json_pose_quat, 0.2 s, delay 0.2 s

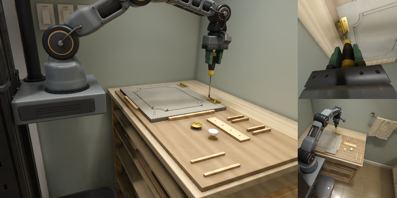R 654 -63 210, -1 0 -100, -100 6 1, 32. Base. Camera 50 -822 362, 36 87 -33, 93 -37 1
{"arm": {"position": [0.654, -0.063, 0.210], "rotation": [0.005, 0.684, -0.729, -0.003], "gripper": 0.032}, "base": [0.000, 0.000, 0.000]}

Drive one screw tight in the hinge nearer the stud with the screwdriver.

{"arm": {"position": [0.653, -0.065, 0.210], "rotation": [0.001, 0.941, -0.339, -0.007], "gripper": 0.001}}
